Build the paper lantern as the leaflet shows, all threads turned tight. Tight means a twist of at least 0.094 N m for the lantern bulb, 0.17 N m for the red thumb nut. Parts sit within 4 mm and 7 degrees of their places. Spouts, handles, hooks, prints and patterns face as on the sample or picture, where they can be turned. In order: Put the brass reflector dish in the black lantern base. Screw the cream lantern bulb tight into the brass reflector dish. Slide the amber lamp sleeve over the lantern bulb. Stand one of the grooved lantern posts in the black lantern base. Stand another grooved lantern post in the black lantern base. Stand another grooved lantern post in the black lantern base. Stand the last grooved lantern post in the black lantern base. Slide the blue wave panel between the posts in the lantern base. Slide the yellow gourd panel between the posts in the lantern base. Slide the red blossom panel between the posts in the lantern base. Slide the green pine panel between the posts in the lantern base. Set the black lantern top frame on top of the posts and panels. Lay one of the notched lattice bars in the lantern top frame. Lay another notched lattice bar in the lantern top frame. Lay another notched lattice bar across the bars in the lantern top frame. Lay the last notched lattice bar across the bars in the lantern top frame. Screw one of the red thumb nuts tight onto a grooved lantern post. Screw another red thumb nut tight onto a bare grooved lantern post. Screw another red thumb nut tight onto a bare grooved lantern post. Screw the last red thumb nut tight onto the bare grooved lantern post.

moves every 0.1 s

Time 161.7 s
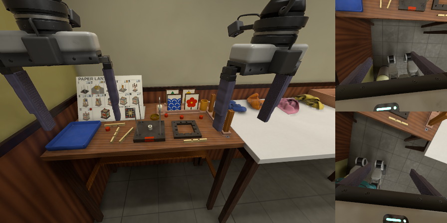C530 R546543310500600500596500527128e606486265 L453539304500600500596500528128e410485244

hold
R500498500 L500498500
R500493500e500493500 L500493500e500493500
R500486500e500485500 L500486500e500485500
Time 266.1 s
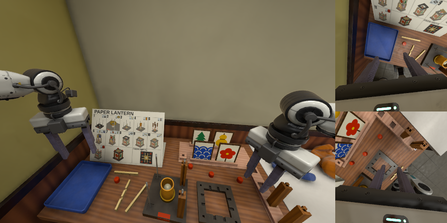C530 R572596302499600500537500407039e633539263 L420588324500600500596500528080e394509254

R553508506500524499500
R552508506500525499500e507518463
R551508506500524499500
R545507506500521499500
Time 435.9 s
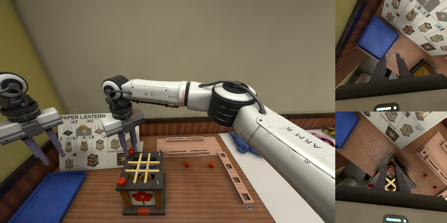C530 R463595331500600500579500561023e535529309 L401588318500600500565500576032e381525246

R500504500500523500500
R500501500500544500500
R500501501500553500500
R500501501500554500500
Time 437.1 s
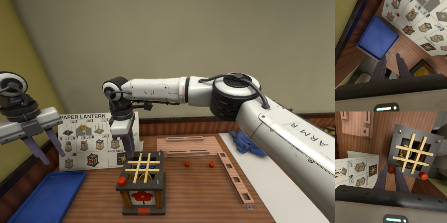C530 R463595331500600500497500400023e535524308 L401588318500600500565500576032e381525246

R500501500500555500500
R500501500500555500500
R501501500500555500500
R500501500500555499500
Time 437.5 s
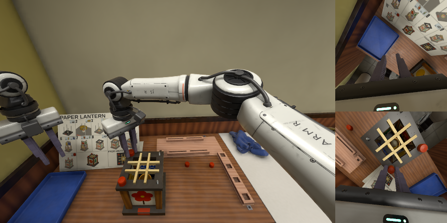C530 R463595331500600500423500436023e535522307 L401588318500600500565500576032e381525246

R500501500500554499500
R500501500500554500500
R500501500500555500500
R500501500500555500500e498492497
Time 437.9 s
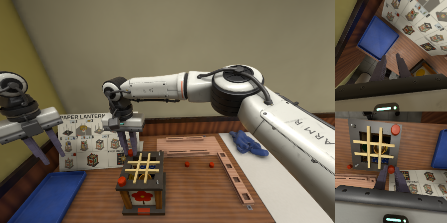C530 R463595331500600500401500514023e534520306 L401588318500600500565500576032e381525246

R500501500500555500500
R500501500500555500500
R500501500500555500500
R500501500500552500509
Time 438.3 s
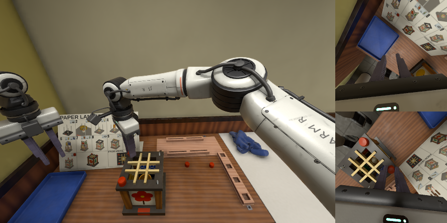C530 R463596331500600500445500584023e533516305 L401588318500600500565500576032e381525246

R500501500500537500500
R500501500500520500500
R500501500500508500500
R500501500500502500500
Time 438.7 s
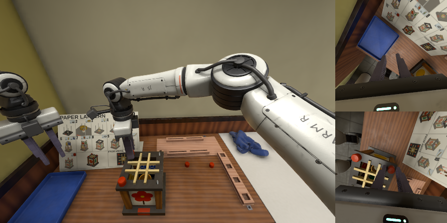C530 R464596331500600500480500598032e533515304 L401588318500600499565500576032e381525246

hold
hold
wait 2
R500500501500477500500
R500500501500453500500
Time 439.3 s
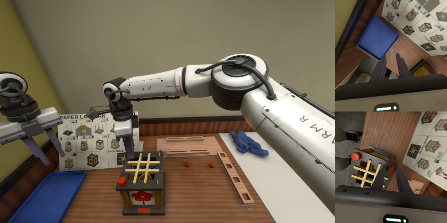C530 R464596331500600500466500594032e533516304 L401588318500600500565500576032e381525246

R500500500500446500500
R500500500500446500500
R500500500500445500500
R500500500500445500500e501503501
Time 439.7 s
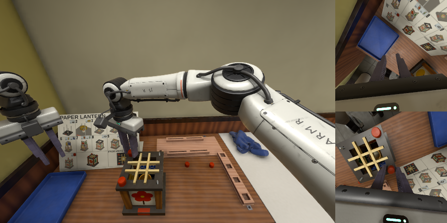C530 R464596331500600500407500538032e534519306 L401588318500600500565500576032e381525246

R500499500500445500500
R500499500500445500500
R500500500500445500500
R500501500500445501500
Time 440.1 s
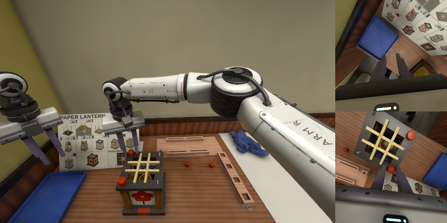C530 R464596331500600500410500456032e534521307 L401588318500600500565500576032e381525246

R500500500500445501500
R500500500500446500500
R500500500500446500500
R499500500500445500500
